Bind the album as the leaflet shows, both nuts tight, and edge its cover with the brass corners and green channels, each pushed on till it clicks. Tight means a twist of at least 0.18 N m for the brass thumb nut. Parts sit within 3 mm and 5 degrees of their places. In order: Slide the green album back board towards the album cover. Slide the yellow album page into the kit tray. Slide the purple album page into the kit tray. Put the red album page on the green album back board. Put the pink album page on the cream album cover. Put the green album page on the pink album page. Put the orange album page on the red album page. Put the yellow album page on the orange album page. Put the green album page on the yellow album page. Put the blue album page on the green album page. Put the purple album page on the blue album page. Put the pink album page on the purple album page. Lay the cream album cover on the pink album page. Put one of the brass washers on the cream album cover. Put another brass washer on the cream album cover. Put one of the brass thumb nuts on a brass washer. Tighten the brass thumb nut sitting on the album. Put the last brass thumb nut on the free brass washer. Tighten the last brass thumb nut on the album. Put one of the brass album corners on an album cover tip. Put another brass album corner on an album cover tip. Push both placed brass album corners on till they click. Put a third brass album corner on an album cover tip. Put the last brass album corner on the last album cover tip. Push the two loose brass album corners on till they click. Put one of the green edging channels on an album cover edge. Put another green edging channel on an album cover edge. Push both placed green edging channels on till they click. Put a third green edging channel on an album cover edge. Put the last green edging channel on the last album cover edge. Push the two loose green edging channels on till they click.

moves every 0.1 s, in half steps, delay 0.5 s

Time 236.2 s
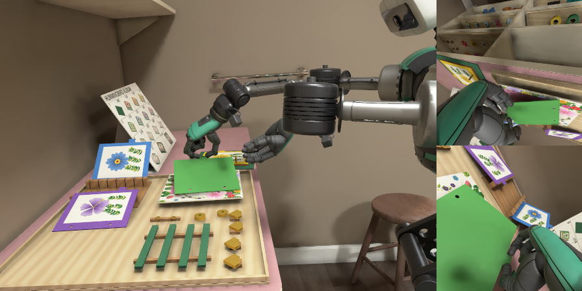C515 R483573505496593537401500490007t518531608i518561609m506545563r490542556l478541552e582529537 L518570492406517472506426433037t515479624i521427625m504427625r487427621l472425610e540527412

R502490494508500500500 L498500499
hold
R500500500
L498500499t500497500i500501500m500503500r500502500l500501500
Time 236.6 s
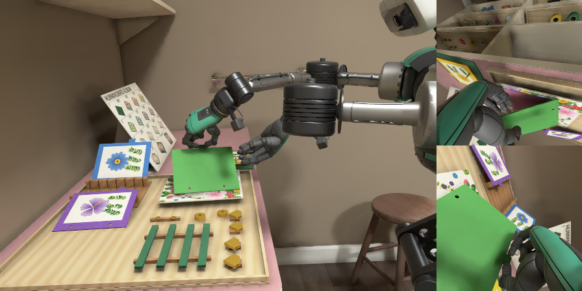C515 R483562501493579562401499490007t518531608i518561609m506545563r490543556l478541551e576523528 L514571492406517471507426433037t515479624i521427625m504427625r487427621l472425610e539527412

L480506498496496505500t500495500i500504500m500505500r500504500l500504500
L463512497494492511500r500504500
L456512493495494509500t500496500i500504500m500505500r500504500l500504500
L458508487t500497500i500504500m500505500r500504500l500505500
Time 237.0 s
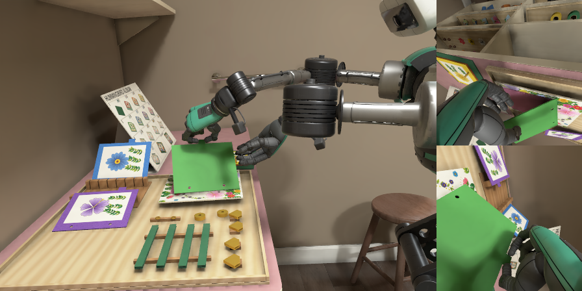C515 R484560500493574567401500490007t518531608i518561609m506545563r490543556l478541551e575522527 L514571492406517471507426433037t515479624i521427625m504427625r487427621l472425610e539527412

L473504487t500497500m500505500r500504500l500505500
Lt500497500i500504500m500505500r500504500l500506500
Lt500497500i500504500m500505500r500504500l500506500
Lt500497500m500505500r500504500l500506500
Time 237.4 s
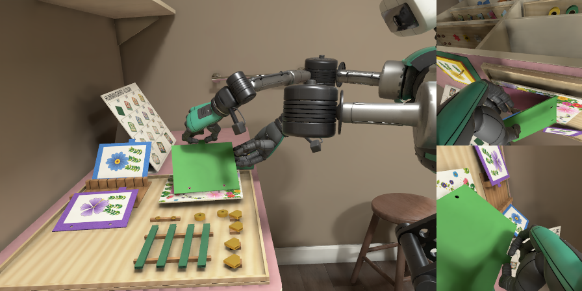C515 R484560499493574567401500490007t518531608i518560609m506545563r490543556l478541551e575522527 L509572492406512467513425436028t515475624i521431625m504432625r487431621l472429610e540529413

Lt500497500i500504500m500505500r500504500l500506499
Lt500496500i500504500m500505500r500504500l500507499
Lt500496500i500504500m500505500r500504500l500506500
Lt500496500i500504500m500505500r500504500l500505500
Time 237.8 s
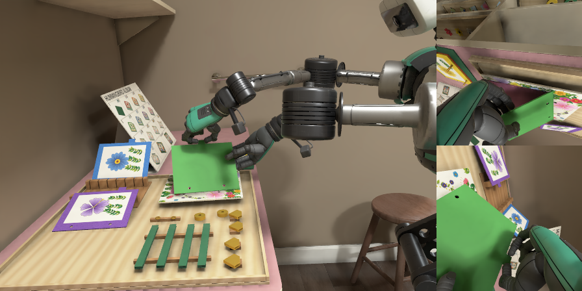C515 R484560499493574567401500490007t518531608i518561609m506545563r490543556l478541551e575522527 L504573490406511467514424436021t515472624i521434625m504437625r487435621l472434610e539529411

Lt500496500i500504500m500505500r500504500
Lt500496500i500504500r500505500
Lt500496500i500504500m500501499r500505500
Lt500501500i500504500
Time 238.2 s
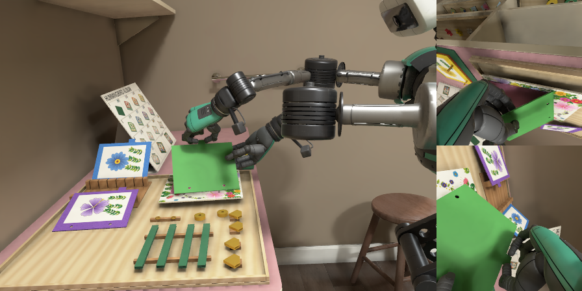C515 R484560499493574567401500490007t518531608i518561609m506545563r490543556l478541551e575522527 L504573490406511467513424436010t515467624i521440625m504444625r487441621l472444609e539529411

Lt500501500i500504500
Lt501484494i500506497m501506497r501502499l501504500
Lt503468486i499513493m501510496r501504498
Lt506459477i499518489m501513494r501506497
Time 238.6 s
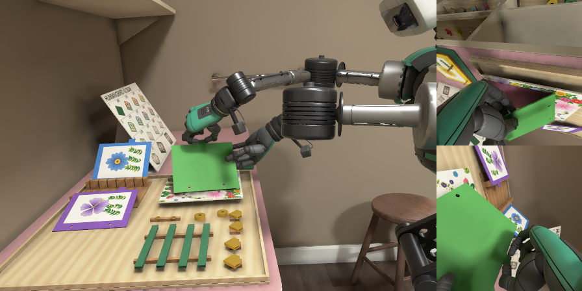C515 R484560499493574566401500490007t518531608i518561609m506545563r490543556l478541551e575522527 L504573490406511467513424436003t515464624i521444625m504448626r487445621l472447609e539529411

Lt505462478i499519490m501513493
Lm502514493l501503499
hold
Ll502503499
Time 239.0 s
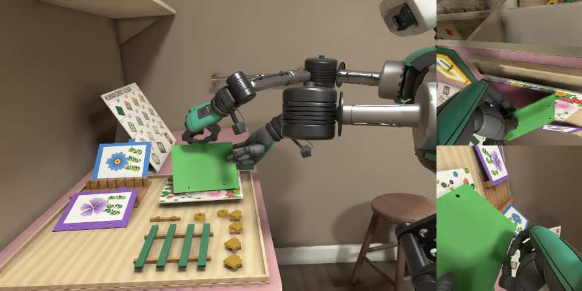C515 R484560499493574566401500490007t518531608i518561609m506545563r490543556l478541551e575522527 L504573490406511467513424436000t515463624i521449625m504448625r487448622l472448609e539529411

hold
hold
R501488496t501513493i502487493
R500470494498500499500t500499500i500499500e501482496
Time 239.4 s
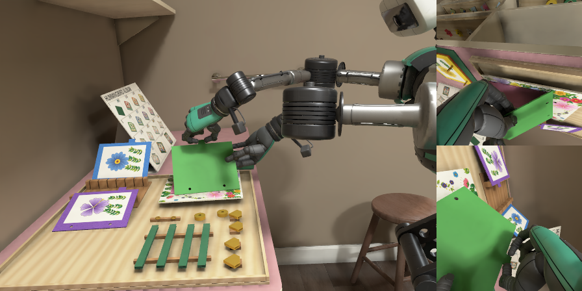C515 R484560499493574567401500490007t518531608i518561609m506545563r490543556l478541551e575522527 L504573490406511467513424437000t515460624i520449624m503449625r488449621l471450609e539529411

R503442499489500501500i500501500e507472504
R505422510480500502500t499499499i500503500e515468517 Lm503513492r501503499l501501499
R514424528470500501500t499494500i499508500m500499504r500499504l500500502
R524438543464500501500t499492500i499509499m500498507l500499503
R534456559460500502500t499494500m500498507r500498507l501497504
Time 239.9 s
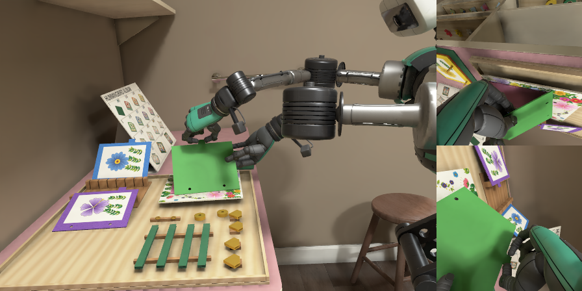C515 R484559499493574566401500490007t518531608i518560609m506545563r490543556l478541551e575520526 L504573490406511467513424437000t515460624i520449624m503450625r488450621l472451609e539529411

R542470568460500500500t499498499m500499507l501498505
R545476571460500500500t500500499m500500505r500501503l500500503 L501496503
R547478571462502501500r500500502l501500503 L501486504
R551482573462502501500r500500502 L501460511
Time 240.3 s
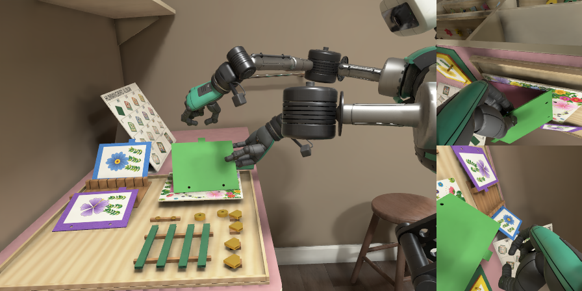C515 R486545502492584553401497490012t517527608i518565609m506545565r490542558l478541552e581516534 L504573490406511467513424436000t515460624i520449624m502450625r488450621l472451609e539529411

R556484574462500501500r500499503l501500502e579518554 L505434512e505464506
R571490573465500499500r500499501e591516552 L530422505
R588494567468500501500r500499501l500500501 L558426495
R594500561473500500500 L579436487i499521489m503513492r499500500
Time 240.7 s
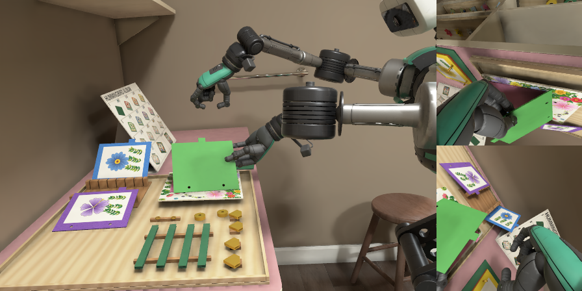C515 R495538515491596527401493491018t517524607i517570608m506543573r490542563l478539557e595520548 L504572490406511467513424437000t515460624i520449624m502450625r488450621l472451609e539528411

R588504555477500499500 L585448485
R554504534485500500500 L555472490
R520502510494500498500 L520490496
hold
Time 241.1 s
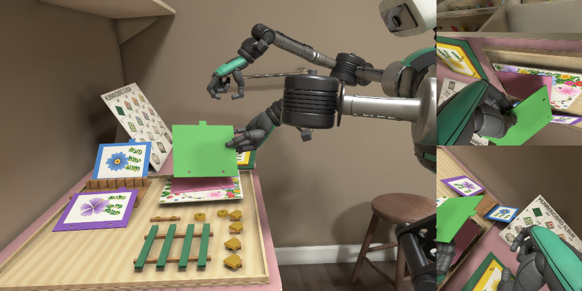C515 R508536530490599501401490494018t517524607i517570608m506543574r490540566l479539559e614524559 L508559492406511467513424436000t516459623i520447625m502451625r488452620l473452608e540521412

hold
hold
hold
hold
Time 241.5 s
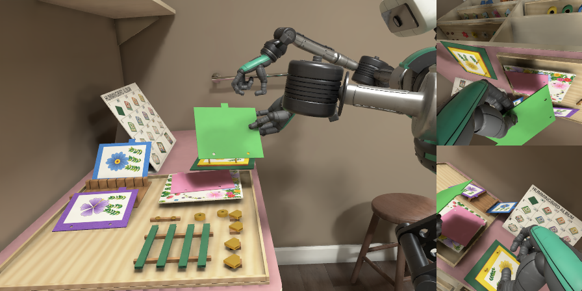C515 R523536539488599488401488495018t517524607i517570608m506543574r490540566l479539560e628527563 L521551489406511468513424436000t517459623i522448625m505450625r487451620l473452608e541518413

R502500501
L503500499
Lt503464479m501514491r501501500
hold
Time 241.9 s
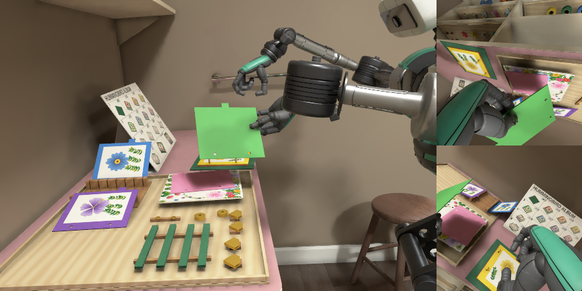C515 R523536538490599487401489495018t517524607i517570608m506543574r490540566l479539560e628527563 L521551489406511467513424436000t517459623i522448625m505450625r487451620l473452608e541518413

hold
Rt500499501i500501502m500500501
Rt501495508i499508510m499501512r500499505l500500501
Rt501482516i500521517m498512533r500501524l501498514
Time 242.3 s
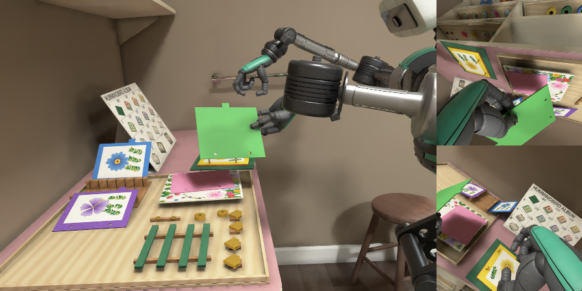C515 R523536538490599487401489495018t517524607i517570608m506543574r490540566l479539560e628527563 L522551489406511467513424436000t517459623i522448625m504450625r488451621l473452608e541518413

Rt501472516i502528514m498540547r497527550l499510538 L500498500
Rt498471508i504522506m498559537r497561549l494542547
Rt498482501i504511501m500543519r497561529l492564528
Rt497491498i503506499m500524502r501536506l495551506
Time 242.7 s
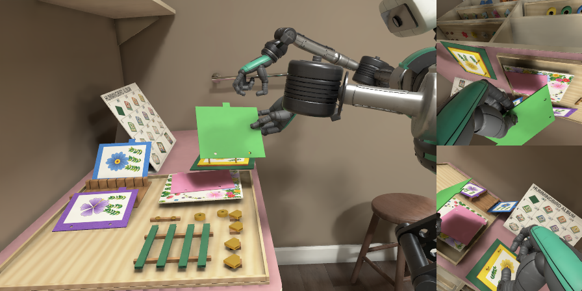C515 R523536538490599487401489495019t517523607i517571609m506543575r490540566l479539560e628527563 L522551489406511467513424436000t517459623i522448625m503451625r488451621l473452608e541518413

Rm500511499r501515498
Rr501508499l500510495
Rr500506499 Lt502464480m502515491 B502499500
B508496499
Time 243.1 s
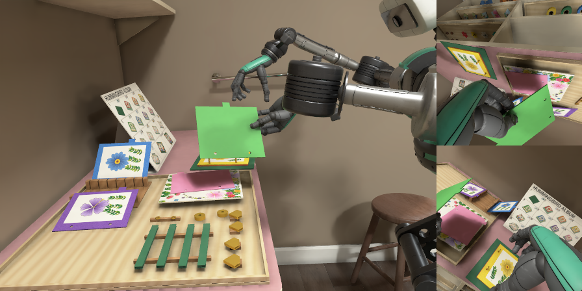C515 R523536538490599487401489495087t517493624i519601625m504589625r487579622l475562607e628527563 L522551489406511467513424436000t517459623i522448625m503451625r488451621l473452608e541518413

B517493497
B524491496
B528489495
B528488495
